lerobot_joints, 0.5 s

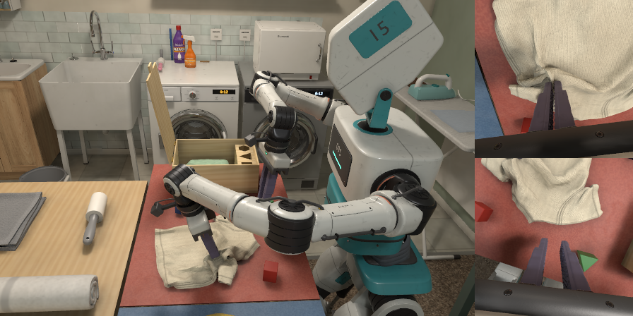R joints 106 17 -85 116 -80 89 -96, 344 1 122, 13 6 -99, 26 -97 -3, 23. L joints 99 26 -104 71 -63 93 58, 486 147 46, -30 -8 -95, 26 -97 0, 4. Torso joints 315. Base. Camera 446 893 773, -2 -87 -50, -100 0 3
{"right_j1.pos": 105.8, "right_j2.pos": 17.3, "right_j3.pos": -85.4, "right_j4.pos": 115.6, "right_j5.pos": -80.2, "right_j6.pos": 89.3, "right_j7.pos": -95.8, "right_grip.pos": 18, "left_j1.pos": 99.5, "left_j2.pos": 26.1, "left_j3.pos": -104.0, "left_j4.pos": 71.4, "left_j5.pos": -63.3, "left_j6.pos": 93.1, "left_j7.pos": 58.1, "left_grip.pos": 3, "t1.pos": 314.9, "forward.pos": 0.0, "left.pos": 0.0, "turn_left.pos": 0.0}

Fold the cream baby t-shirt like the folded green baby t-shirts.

{"right_j1.pos": 105.8, "right_j2.pos": 17.3, "right_j3.pos": -85.4, "right_j4.pos": 115.6, "right_j5.pos": -80.2, "right_j6.pos": 89.3, "right_j7.pos": -95.8, "right_grip.pos": 18, "left_j1.pos": 99.2, "left_j2.pos": 25.6, "left_j3.pos": -104.6, "left_j4.pos": 70.3, "left_j5.pos": -65.6, "left_j6.pos": 91.3, "left_j7.pos": 57.2, "left_grip.pos": 4, "t1.pos": 314.9, "forward.pos": 0.0, "left.pos": 0.0, "turn_left.pos": 0.0}
